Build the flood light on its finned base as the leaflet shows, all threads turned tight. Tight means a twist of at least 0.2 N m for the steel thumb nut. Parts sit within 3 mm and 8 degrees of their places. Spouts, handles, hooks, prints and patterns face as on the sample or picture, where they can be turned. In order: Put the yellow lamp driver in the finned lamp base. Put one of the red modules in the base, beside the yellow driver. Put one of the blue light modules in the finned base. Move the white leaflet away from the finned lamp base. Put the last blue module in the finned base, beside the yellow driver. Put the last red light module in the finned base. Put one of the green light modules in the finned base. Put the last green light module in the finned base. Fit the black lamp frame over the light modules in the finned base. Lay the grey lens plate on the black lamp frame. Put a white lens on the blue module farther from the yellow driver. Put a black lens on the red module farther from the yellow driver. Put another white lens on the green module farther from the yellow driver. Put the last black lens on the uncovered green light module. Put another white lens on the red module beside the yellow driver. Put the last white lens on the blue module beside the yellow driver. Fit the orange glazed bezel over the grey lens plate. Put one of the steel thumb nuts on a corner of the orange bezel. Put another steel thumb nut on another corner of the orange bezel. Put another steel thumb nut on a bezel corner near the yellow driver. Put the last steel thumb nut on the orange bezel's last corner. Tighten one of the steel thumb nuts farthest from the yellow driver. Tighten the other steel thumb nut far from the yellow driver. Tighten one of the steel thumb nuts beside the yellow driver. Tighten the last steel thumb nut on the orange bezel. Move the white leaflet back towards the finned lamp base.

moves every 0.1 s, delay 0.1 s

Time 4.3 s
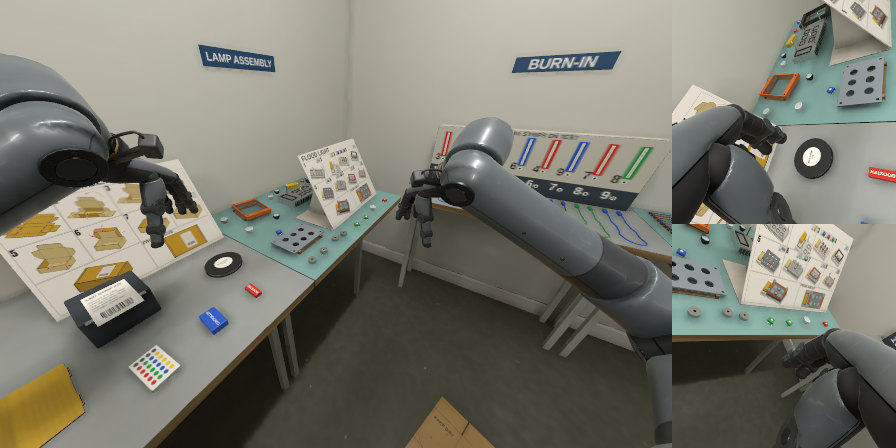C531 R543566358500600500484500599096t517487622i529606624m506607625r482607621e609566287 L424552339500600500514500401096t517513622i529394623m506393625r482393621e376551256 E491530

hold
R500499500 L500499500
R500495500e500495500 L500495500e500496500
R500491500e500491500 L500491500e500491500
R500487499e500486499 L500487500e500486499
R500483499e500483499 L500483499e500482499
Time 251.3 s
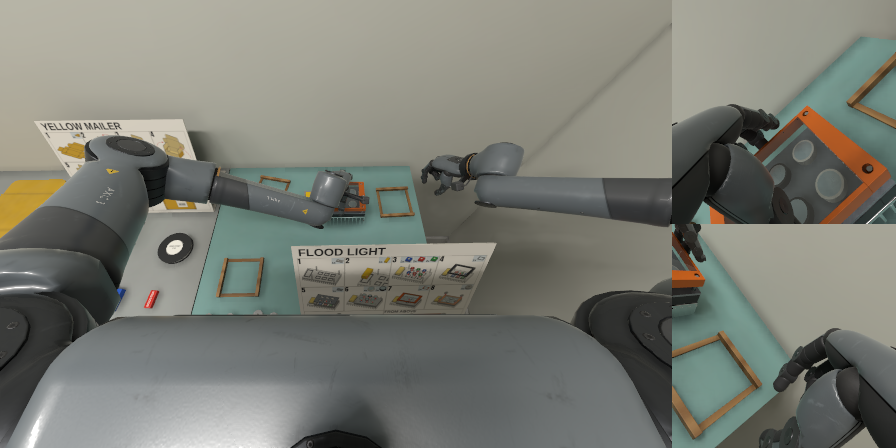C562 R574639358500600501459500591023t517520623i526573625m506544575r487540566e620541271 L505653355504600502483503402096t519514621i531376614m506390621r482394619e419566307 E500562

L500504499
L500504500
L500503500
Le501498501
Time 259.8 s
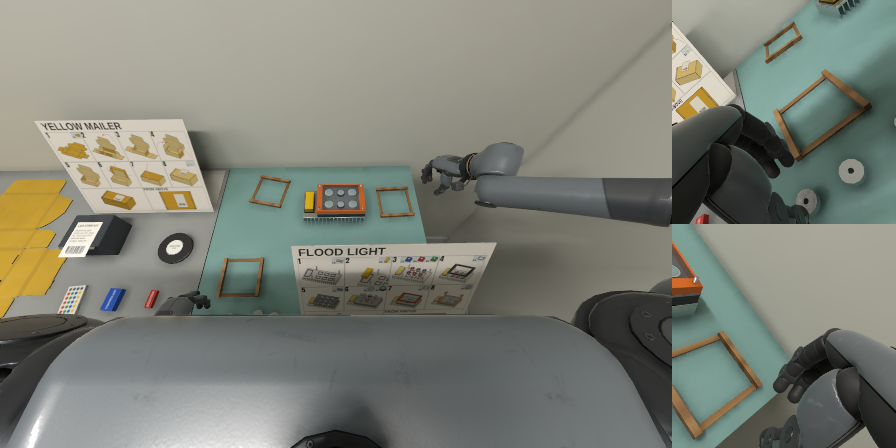C562 R574639358500600501459500591035t517521624i526572624m506572624r487540567e620542271 L411655263500600500499500400038t517481623i526426625m506426625r487460567e373528237 E500562

L498524501
L498522501e497524514
L499518500e498519512
L500512501
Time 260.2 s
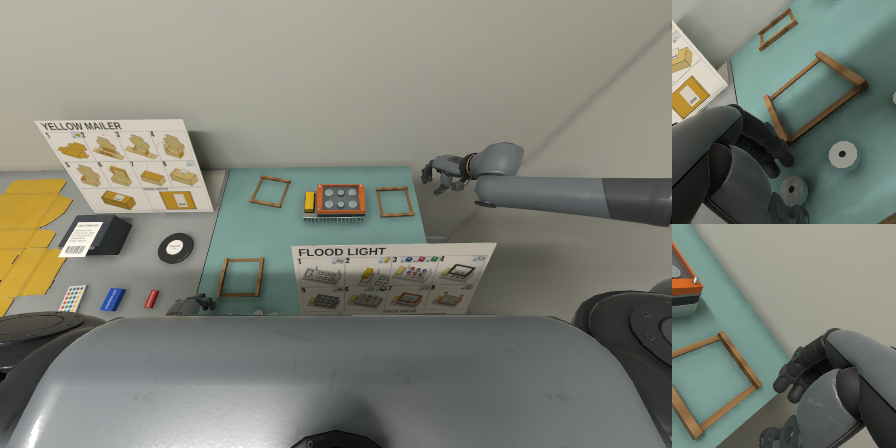C562 R574639358500600501459500591035t517521624i526572624m506572624r487540567e621542271 L410665263500600500500500400038t517481623i526426625m506426625r487460567e371538242 E500562

L501506499
hold
hold
hold
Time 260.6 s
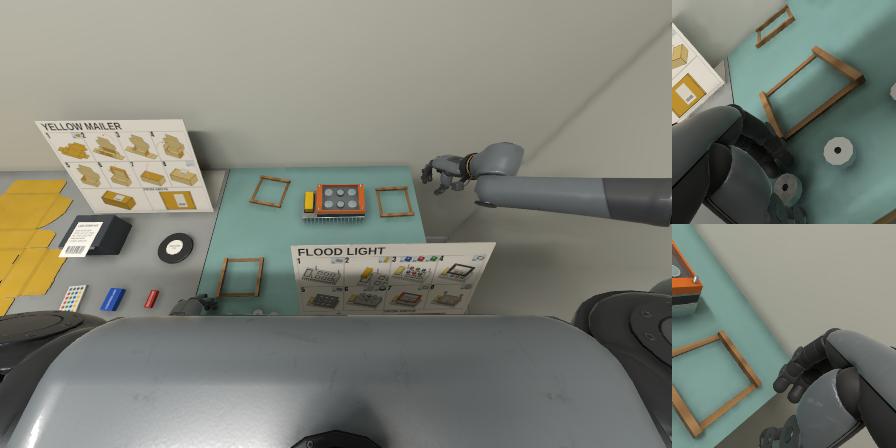C562 R573639358500600501459499591035t517521624i526572624m506572624r487540567e620541271 L410667263499600500500500400038t516480623i526426625m506426625r487460567e370540243 E500562

L499501499t501496501i500505500m500505500
L499499499501500499500
Lt501496500i500505500m500505500
L500500499t500494500i499505500m500505500
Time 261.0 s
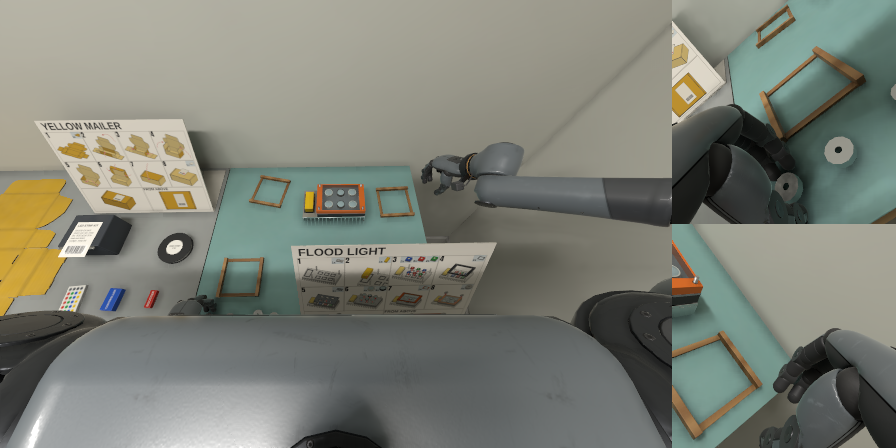C562 R574639358500600501459500591035t517521624i526572624m506572624r487540567e620541271 L410667263500600500500500400031t517478624i526430625m506430625r487460567e371540243 E500562

Lt500494500i500505500m500505500
Lt500495500i499505500m500505500
Lt500494500i499506500m500505500
Lt500497500i499506500m500506500
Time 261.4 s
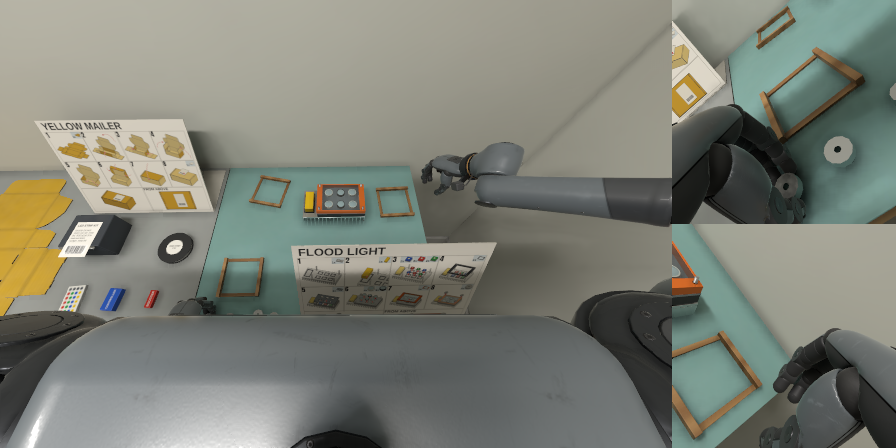C562 R574639358500600501459500591035t517521624i526572624m506572624r487540567e620541271 L410667263500600500500500400022t516474624i525435625m506436625r487460567e371540243 E500562

Lt501496499i500502499m500502499
Lt501490497i500503498m500503498r500500498
Lt502483495i500505498m500505497r500500497
Lt502482495i499507498m500507497
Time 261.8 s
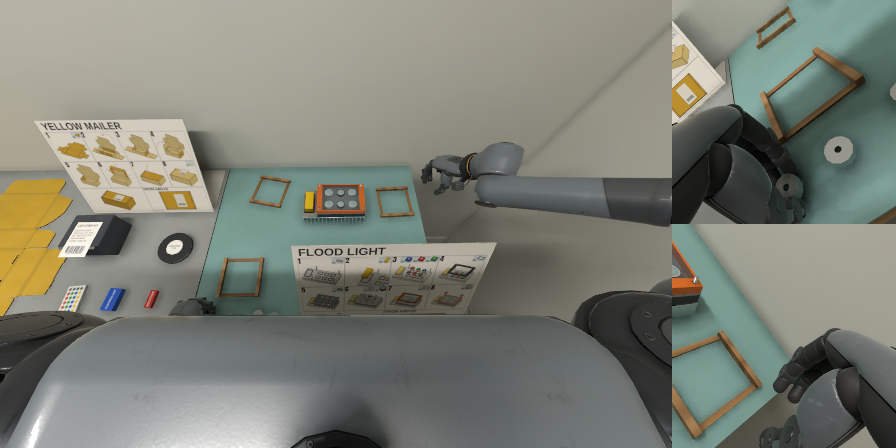C562 R574639358500600501459500591035t517521624i526572624m506572624r487540567e620541271 L410667263500600500500500400019t517472624i525437624m506437625r487460566e371540243 E500562

Li499508498m500508497r500500497
Lt501485496r500500497
L500498500i499509498
L500491500r500500497
